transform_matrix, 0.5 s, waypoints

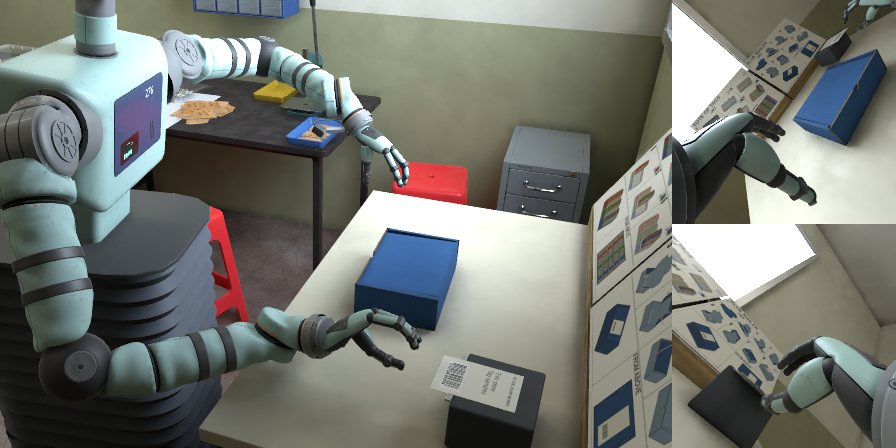R 595 -253 872, 90 -22 -37, 36 -9 93, 39, tips 13 13 105, 18 64 106, 4 65 106. L 513 241 913, 21 -13 -97, -84 49 -25, 78, tips 12 6 105, 18 -85 105, 3 -85 105. Base. Camera 608 -988 1462, -14 87 -47, 99 16 2
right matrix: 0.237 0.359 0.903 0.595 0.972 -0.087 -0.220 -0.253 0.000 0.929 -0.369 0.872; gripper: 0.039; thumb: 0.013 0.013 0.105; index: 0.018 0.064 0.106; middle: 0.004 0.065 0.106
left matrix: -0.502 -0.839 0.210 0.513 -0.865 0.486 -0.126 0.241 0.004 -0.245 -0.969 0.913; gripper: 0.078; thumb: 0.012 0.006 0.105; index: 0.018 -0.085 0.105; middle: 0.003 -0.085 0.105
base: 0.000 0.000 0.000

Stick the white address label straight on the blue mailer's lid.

right matrix: 0.237 0.363 0.901 0.607 0.971 -0.089 -0.220 -0.256 0.000 0.928 -0.374 0.857; gripper: 0.020; thumb: 0.013 0.023 0.104; index: 0.018 0.056 0.105; middle: 0.004 0.057 0.105
left matrix: -0.502 -0.839 0.210 0.513 -0.865 0.486 -0.127 0.241 0.004 -0.246 -0.969 0.913; thumb: 0.013 0.006 0.105; index: 0.017 -0.085 0.106
